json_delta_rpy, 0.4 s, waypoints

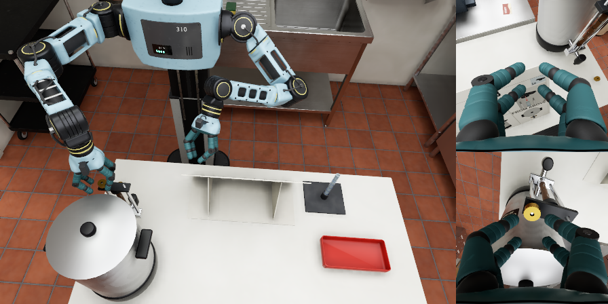R 612 -151 1219, 20 5 -98, -28 96 0, 33, tips 19 -25 131, 19 25 131, -19 23 131, -19 -24 131. L 485 118 1200, 67 -24 -71, -34 -94 0, 17, tips 19 17 131, 19 -17 131, -19 -17 131, -19 17 131. Base. Camera 1004 223 1984, -57 -1 -82, -6 100 3

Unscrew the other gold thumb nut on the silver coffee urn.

{"right": {"position": {"x": -3.2, "y": -16.0, "z": 0.3}, "rotation": {"roll": 0.3, "pitch": -0.3, "yaw": -59.6}, "thumb": {"thumb_x": 0.0, "thumb_y": 0.1, "thumb_z": 0.0}, "index": {"index_x": 0.0, "index_y": -0.3, "index_z": 0.4}, "middle": {"middle_x": 0.0, "middle_y": 0.5, "middle_z": 0.1}, "ring": {"ring_x": 0.0, "ring_y": -0.8, "ring_z": 0.2}}, "left": {"position": {"x": -0.1, "y": 0.2, "z": 0.1}, "thumb": {"thumb_x": 0.0, "thumb_y": 0.2, "thumb_z": 0.1}, "index": {"index_x": 0.0, "index_y": 0.0, "index_z": 0.3}, "middle": {"middle_x": 0.0, "middle_y": 0.0, "middle_z": 0.3}, "ring": {"ring_x": 0.0, "ring_y": 0.0, "ring_z": 0.3}}}
